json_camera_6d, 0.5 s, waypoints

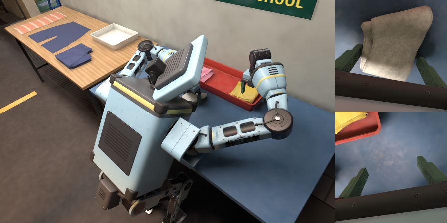R 419 -82 1108, 13 71 69, 71 43 -56, 100. L 147 -86 1377, 18 65 74, 67 47 -58, 110. Base. Camera 945, -11 -71 -70
{"right": {"position": [0.419, -0.082, 1.108], "rotation": [0.695, -0.562, 0.449, 0.708, 0.426, -0.563], "gripper": 0.100}, "left": {"position": [0.147, -0.086, 1.377], "rotation": [0.720, -0.598, 0.352, 0.670, 0.467, -0.577], "gripper": 0.110}, "base": [0.000, 0.000, 0.000]}

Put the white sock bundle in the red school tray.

{"right": {"position": [0.419, -0.083, 1.108], "rotation": [0.695, -0.562, 0.449, 0.708, 0.426, -0.563], "gripper": 0.100}, "left": {"position": [0.149, -0.076, 1.387], "rotation": [0.719, -0.599, 0.352, 0.670, 0.465, -0.578], "gripper": 0.110}, "base": [0.000, 0.000, 0.000]}
